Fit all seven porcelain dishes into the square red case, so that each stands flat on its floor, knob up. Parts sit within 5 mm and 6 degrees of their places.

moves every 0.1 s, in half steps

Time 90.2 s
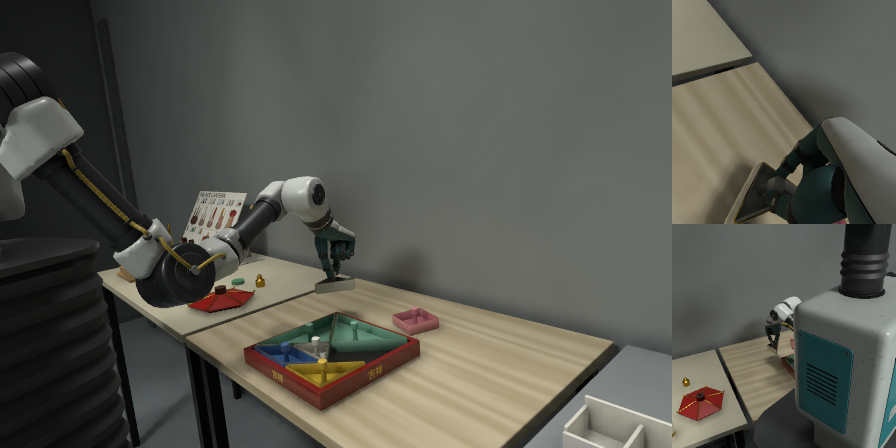C510 R493572499501600501549499587003t515533624i516559625m507544563r490541557l478542551e430545423

R540496376500468500500
R540496376502468499500
R540496376503468500500r499502499
R539496377501468502500
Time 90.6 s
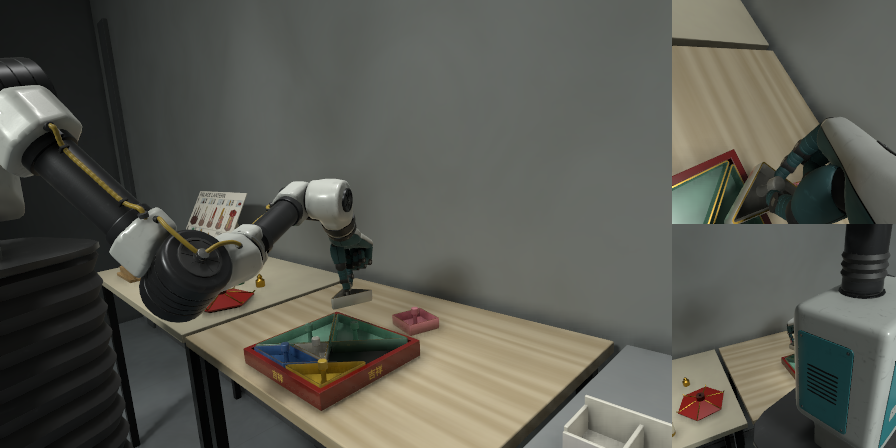C510 R501572475501600501529498596003t516533624i516559625m507545563r490543556l478542551e445537392

R539496377501468502500
R539496377500468500500
R538498383500470500500
R537498394501474502500
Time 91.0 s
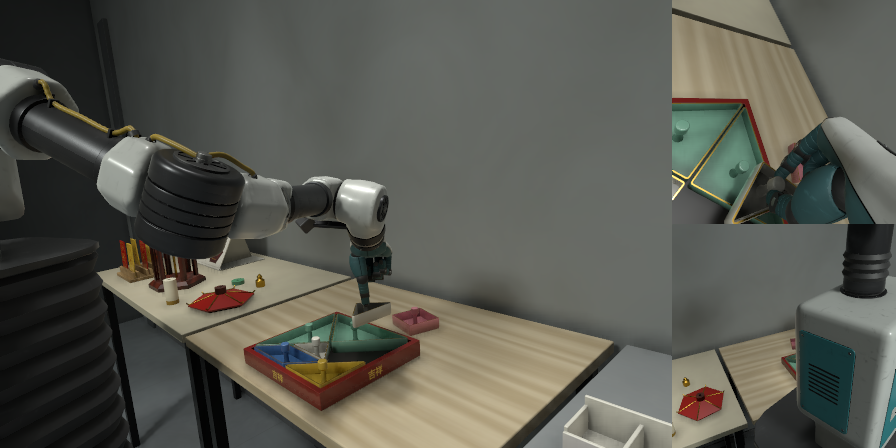C510 R508572455501600502510498599003t516533624i516559625m507545563r489543556l478542551e458511367

R527504420501480502500
R518508449501488502500
R505508475500494500500
hold
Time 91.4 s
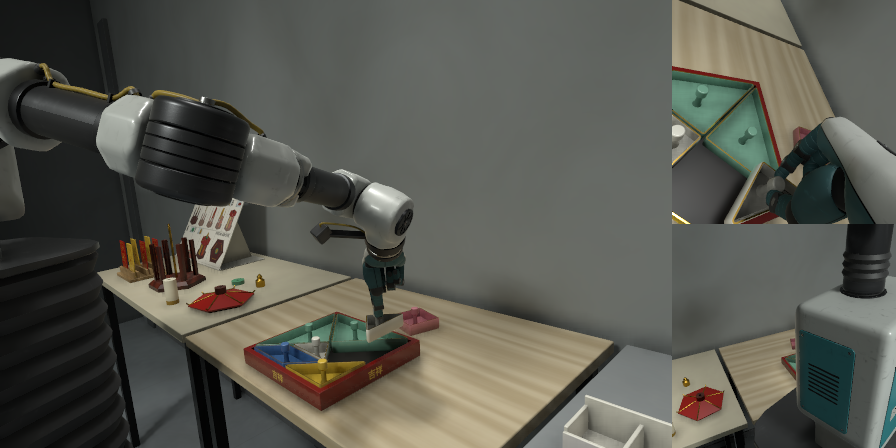C510 R512574443501600502500498600003t516533624i516559625m507545563r489543556l478542551e462498364

hold
hold
hold
R498506501499502498500
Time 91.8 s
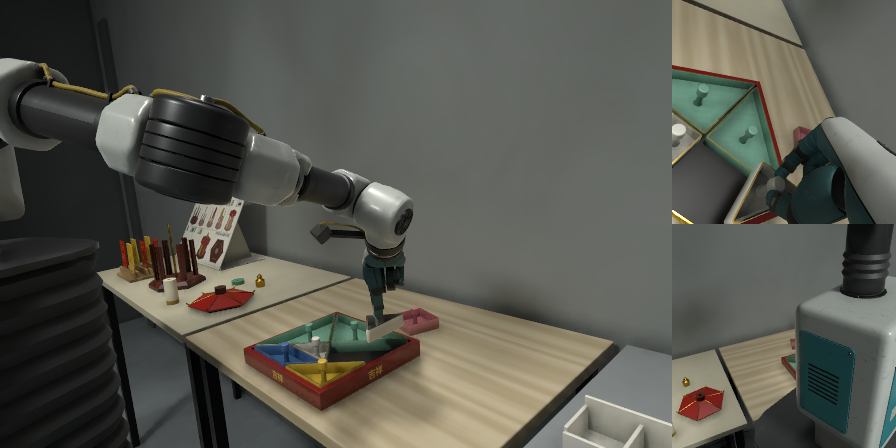C510 R512574443501600502500498600003t516533624i516559625m507545563r489543556l478542551e462497364

R498514501499504498500
R498524501
R498526501
R497530500
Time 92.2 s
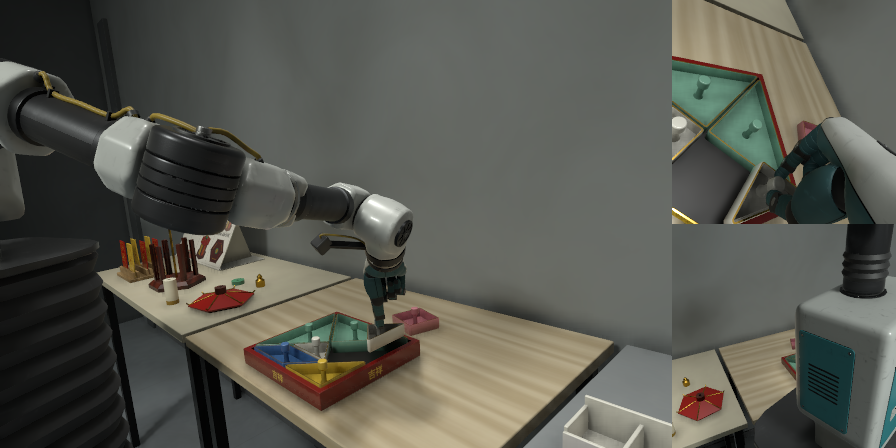C510 R512580443501600502502498600003t516533624i516559625m507545563r489543556l478542551e460505365

R498528501
R496520501
hold
R497498500
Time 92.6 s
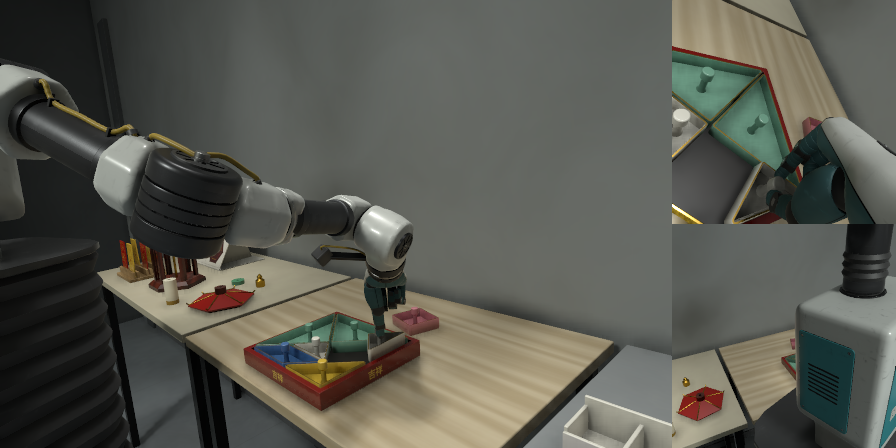C510 R512583443501600502502498600003t516533624i516559625m507545563r489543556l478542551e458510366

hold
hold
R498506501
R498518501
R500520500
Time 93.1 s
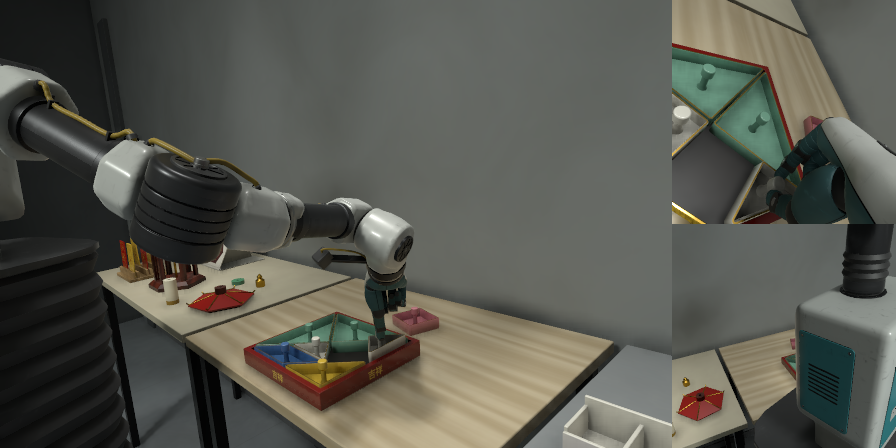C510 R512585443501600502502498600003t516533624i516559625m507545563r489543556l478542551e457513367

R503510500
R504504502
hold
hold
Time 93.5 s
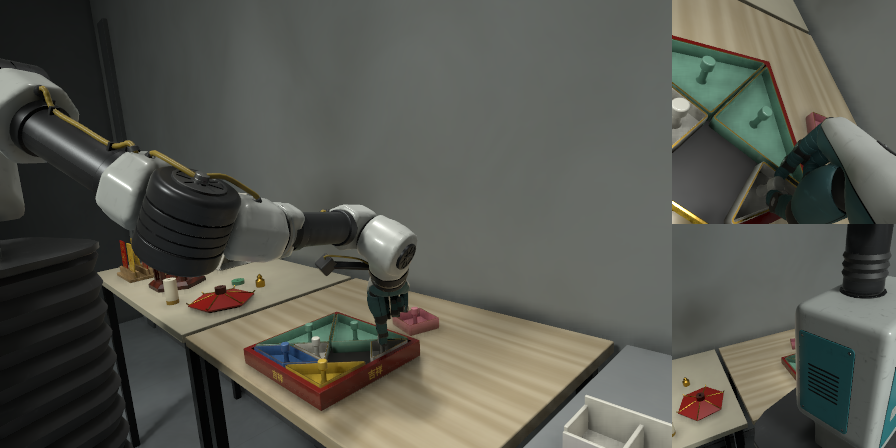C510 R513587443501600502502498600003t516533624i516559625m507545563r489543556l478542551e456516369

hold
Rt502509498i501491497
R500494500t500503499i500497499
Rt500499500i500501500
R498492501t500497500i500503500
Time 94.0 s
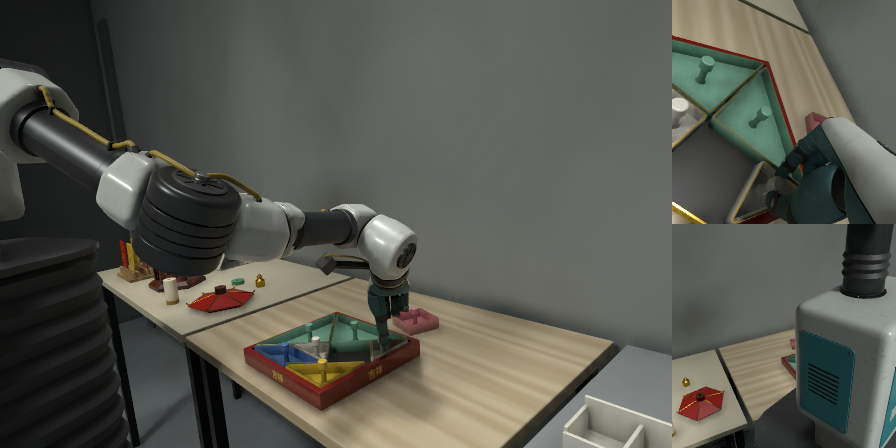C510 R513587443501600502502498600006t516532624i516560626m507545563r489543556l478542551e456516369

R497480500t500495500i500505500
R499468506500502497500t500488500i500513500m500499505r500498504l500499502
R511458529502506490500t499491500i499511500m500499504r500499503l501498505
R526460559506510482500i499506500m500498508r500498506l500499504
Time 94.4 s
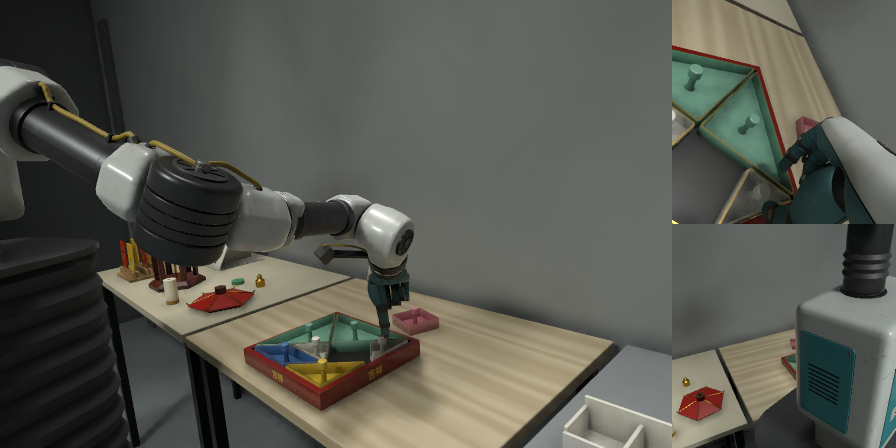C510 R515582446505600503504497600021t515521624i515572626m507544567r490542559l478540554e457513368

R540470586509514477500t500499500m499500506r500499504
R549486600510518474500m499500506r500500504l500500502
R551496606509520470500m500500502r500500502
R550500607507522468500m500500502r500500502l501500502
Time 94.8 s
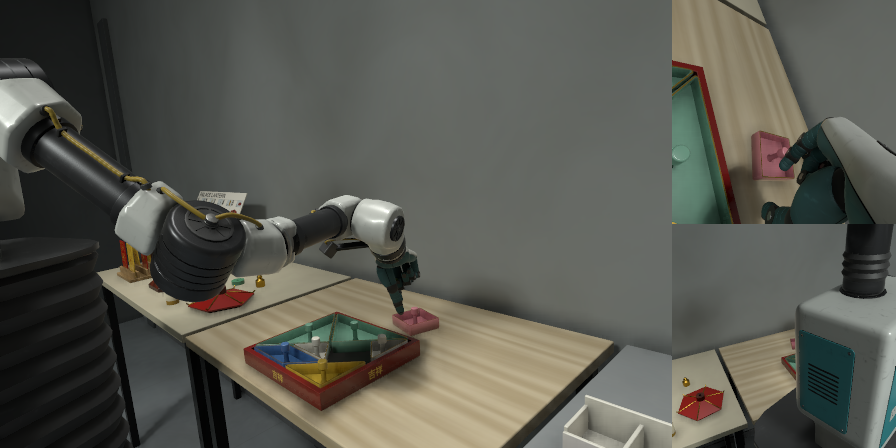C510 R526579465523597507515489598022t515521624i515572626m506543573r490541564l478540557e453527383

R547502604506522469500r500500502
R542506595505520472500r500500502l500500502
R529512569503514479500
R515518540501508486500r500499501l500499501
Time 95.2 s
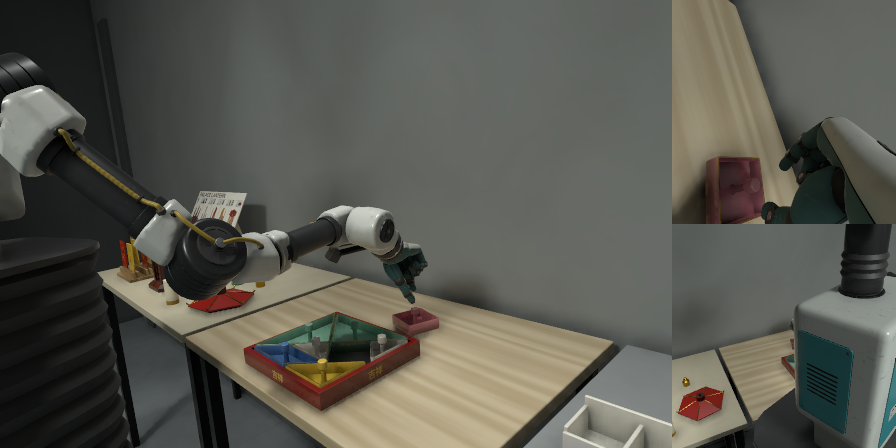C510 R534581481537593507523484596022t515521624i515572626m506543574r490541566l478540559e448536406

R504514515
Rl501499500
hold
hold
hold
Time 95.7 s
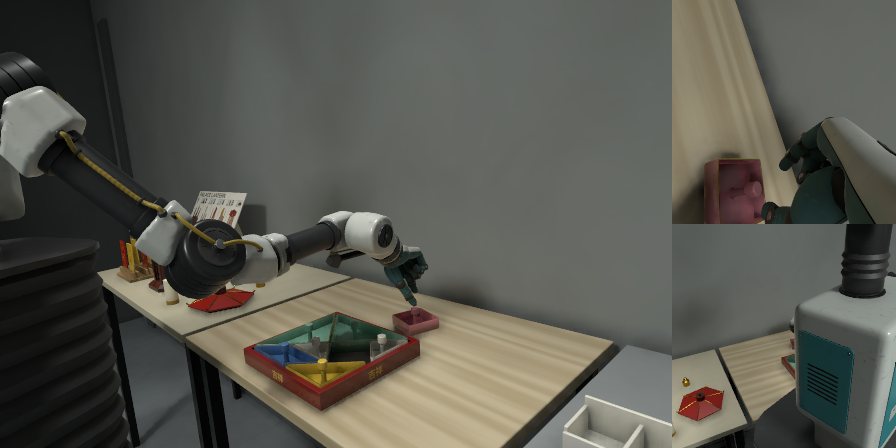C510 R535583483540591506524483596022t515521624i515572626m506543574r490540566l479539559e447536409

R497512500t500505500i500494500
R497528500502500499500
R497536500t500505500i500494500
R497530500t500504500i500494500
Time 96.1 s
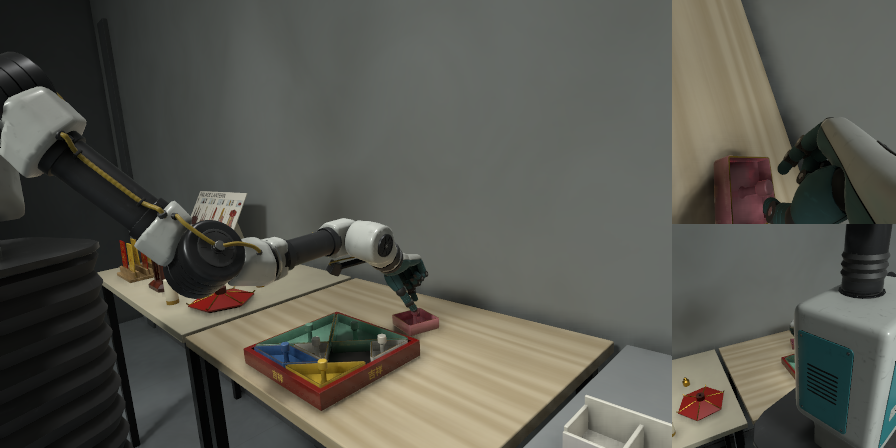C510 R535588483540591507524482595014t515526624i515567626m506543574r490540566l479539559e446537411

R497520500t499504500i500494500
R496510498t500504500i501493500
R496502498t500504500i501493500
Rt500504500i501493500
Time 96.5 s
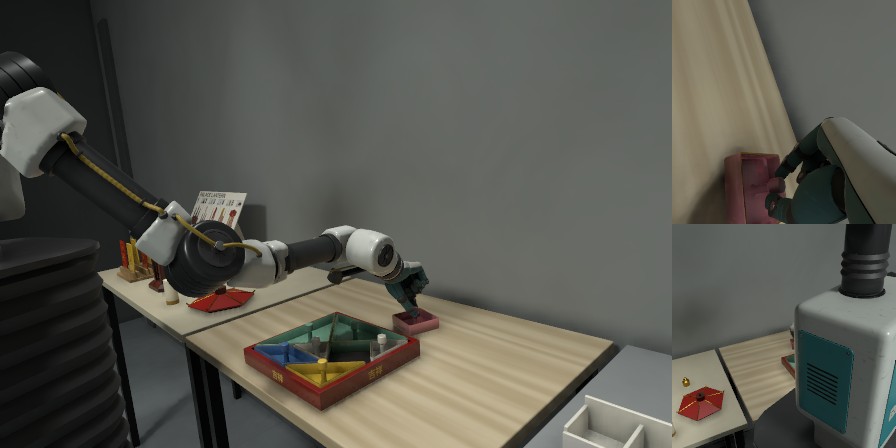C510 R535591483541591507524482595007t515530624i516560626m506543574r490540566l479539559e445537412

Rt500502500i500499499
Rt501505499i501494498r500500499
Rt501510497i501489496m500500497r500500497l500501498
Rt501513496i502485495l501500497
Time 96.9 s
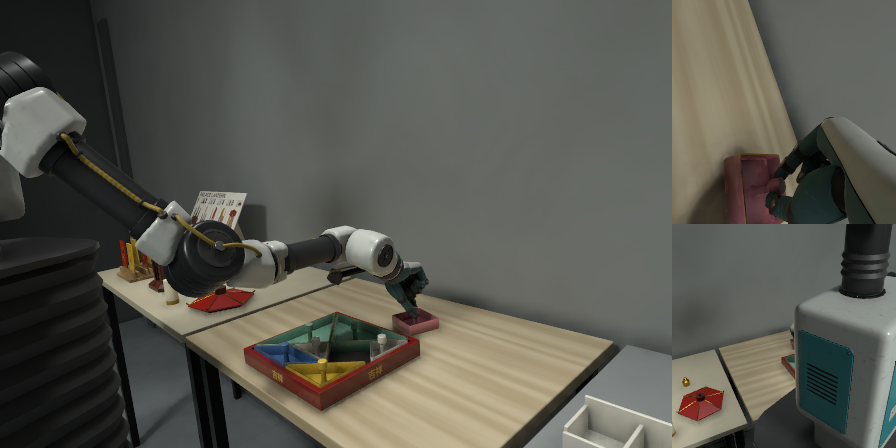C510 R535591483541591507524482595004t515532624i516558626m506543573r490540565l479539559e445537412

Rm500500497r500500497l501501497
R497494500t502513496m500500497r500500497l501501498
R497482500m500500497r500500497l501501498
R496464498m500500497r500500497l500500498
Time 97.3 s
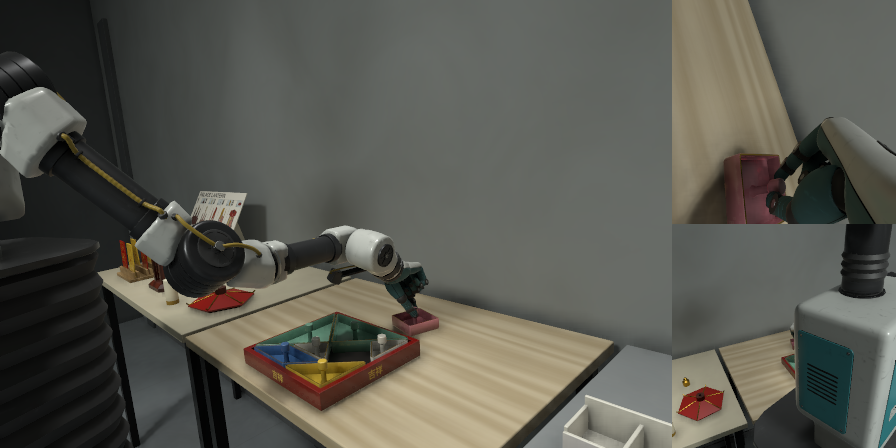C510 R534591483540591507524482595004t515532624i516557626m506543570r490540562l479540555e445537412

R496434495500502500500
R491414489500504500500t501514496m500500497r500501497l500500498
R472410469500510500500
R448428447498516501500m500500497r500501498l500501498
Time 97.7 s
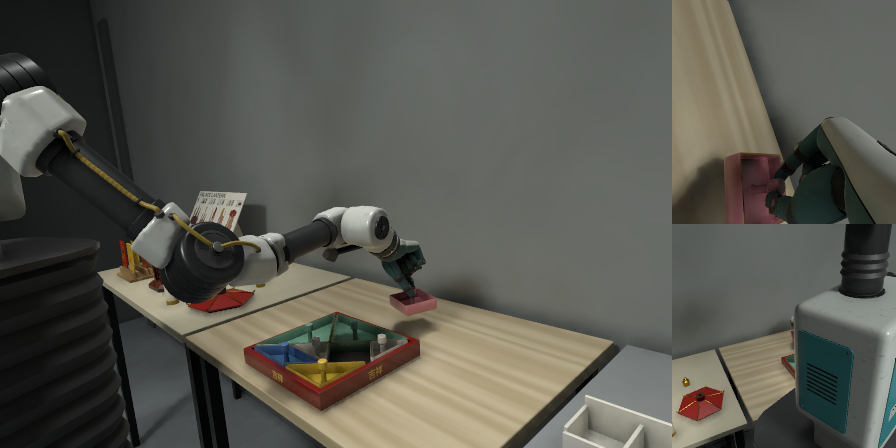C510 R534579482541591506526482595004t515532624i516557626m506544566r490540558l479540553e446537404

R432456427498522501500
R424480418498526501500m500501498r500501499l500501499
R419496414498528501500
R417498415498528501500
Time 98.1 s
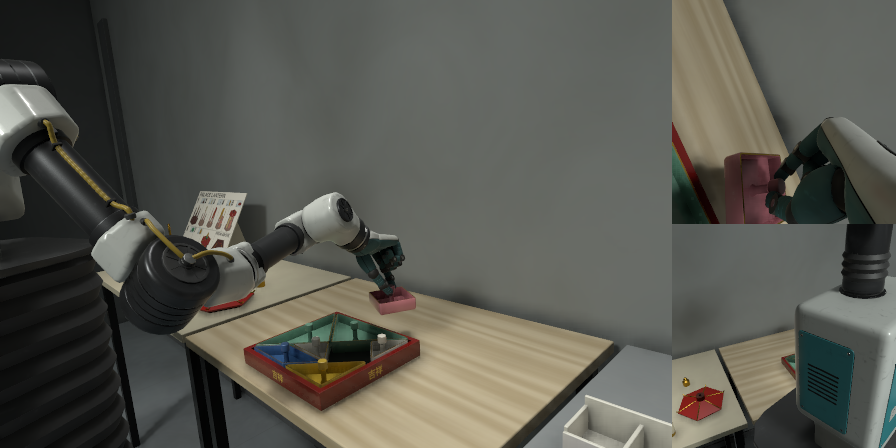C510 R521572467540591499540483590004t515532624i516557626m506544564r490541557l478541551e443537380

R418496417498528501500m500500499r500501499
R421498417497528500500
R425500419497528500500
R433504425498524501500
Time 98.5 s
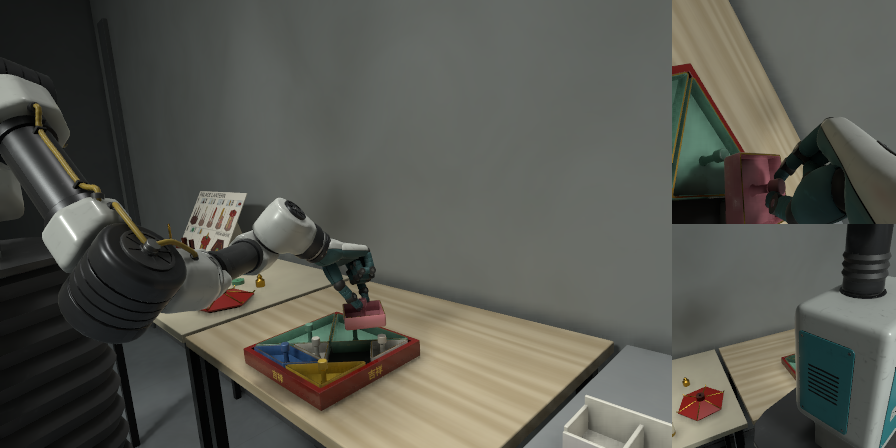C510 R504572449539591490558484580004t515532624i516557626m506545563r490542556l478541551e440528360

R451510447498518501500
R470514467498512501500
R486512486
R495504497
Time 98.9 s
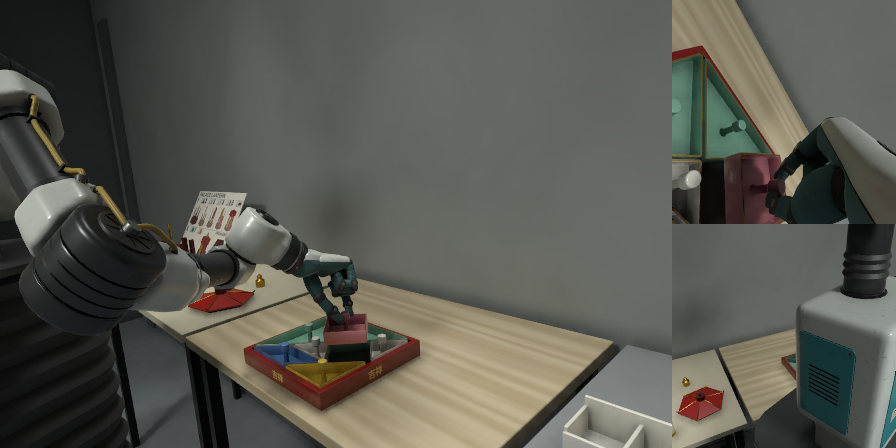C510 R497574441538592486565485574004t515532624i516557626m506545563r490542556l478541551e439523353

R498500501498500501500
hold
hold
R501504504
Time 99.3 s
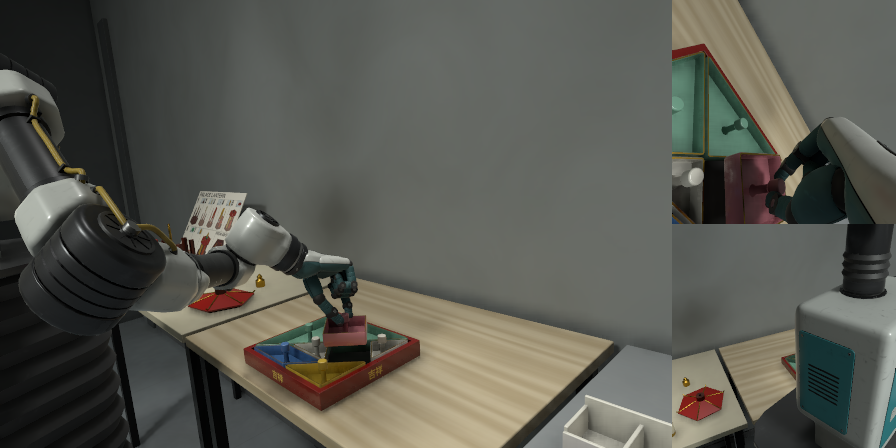C510 R497574440537592486565485574004t515532624i516557626m506545563r490542556l478541551e439523353

R502514506
R499524506
R498528504
R497532503
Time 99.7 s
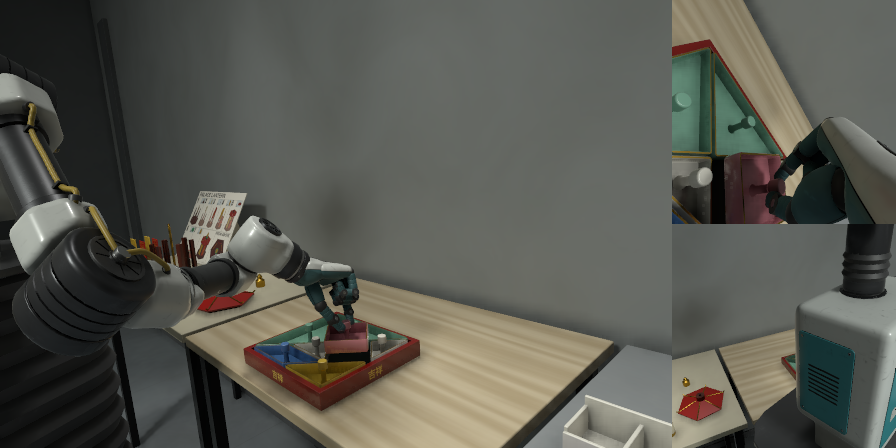C510 R497579441537592486565486574004t515532624i516557626m506545563r490542556l478541551e434530355

R498532501
R498532501
R498528501
R497520503
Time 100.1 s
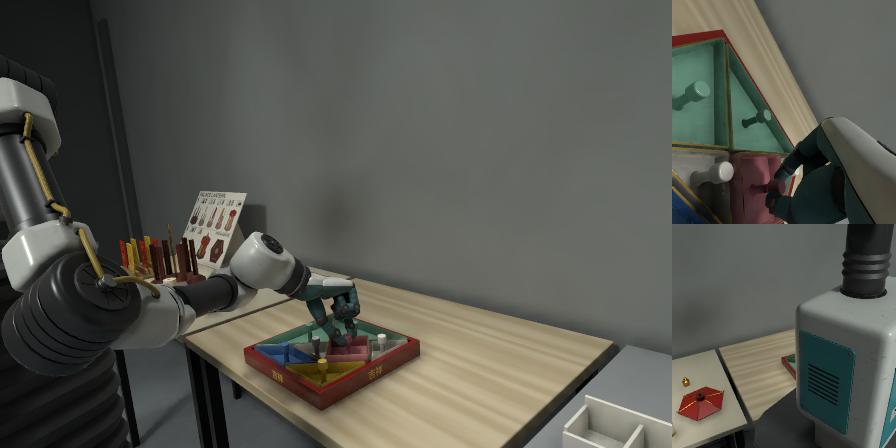C510 R497585441537592486565485574004t515532624i516557626m506545563r490542556l478541551e428536358

R497512503
R498506501
hold
hold
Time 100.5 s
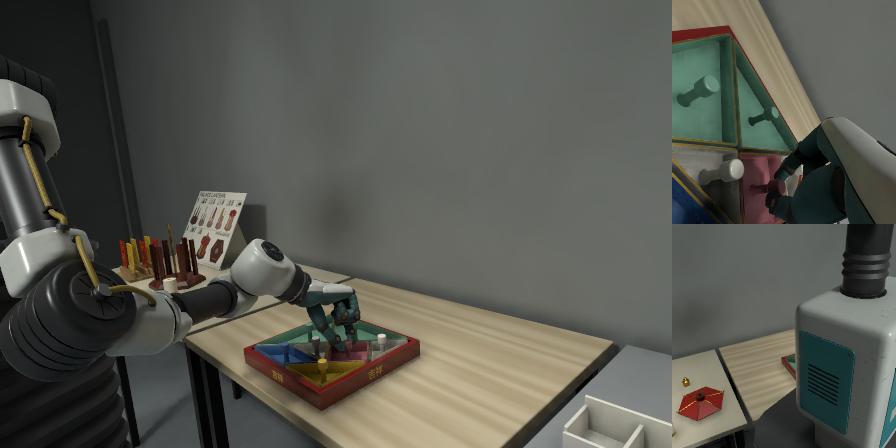C510 R497588441537592486565485575004t515532624i516557626m506545563r490542556l478541551e426537359

hold
hold
hold
R500496503
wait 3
Rt500507498i501493498
Rt501500500i500499500
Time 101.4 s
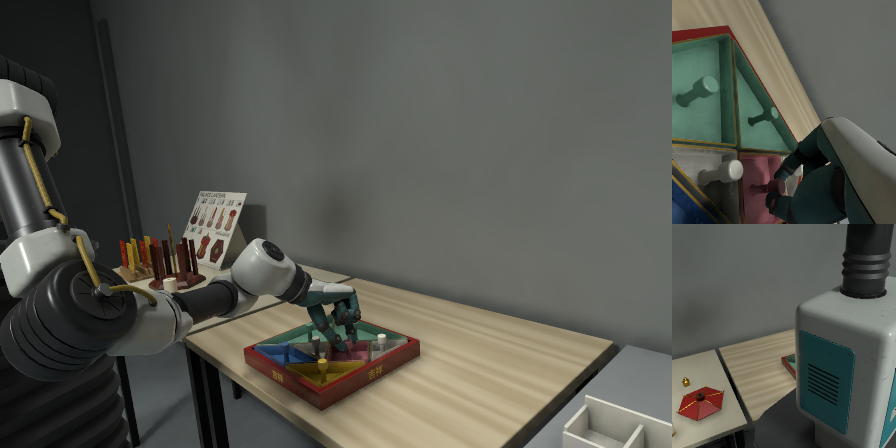C510 R497588441537592486565485574005t515531624i516557626m506545563r490542556l478541551e427537359

R498494504t500498500i500502500
R498492504t500496500i500504500
R498484501t500491499i499513499m500500502r500499502l500499501
R498470501t500479499i499523499m500497504r500497503l500499504
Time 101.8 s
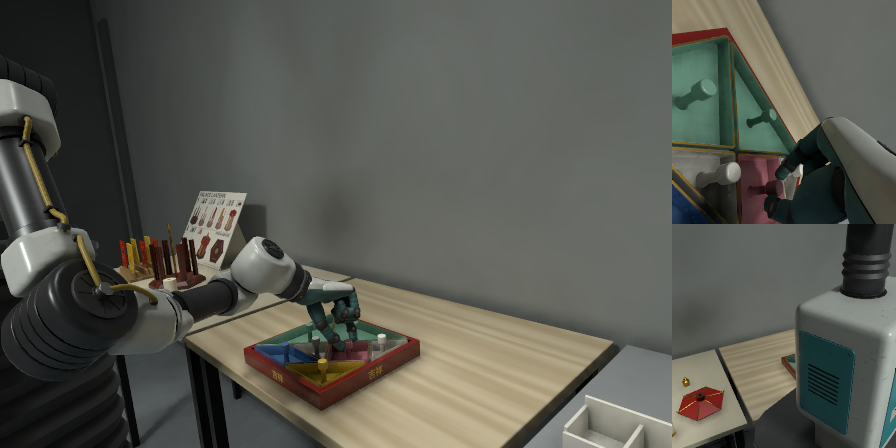C510 R497586441537592486565485574012t515526624i516563626m506545563r490542557l478541551e427537359

R497446500t500482500i499522500m500499507r500499506l500499503
R493426498t500489500m500500506r500499504l501499505
R475428489i500505500m500501506r500500503l501499504
R455446480m500500504r500500502l501499504
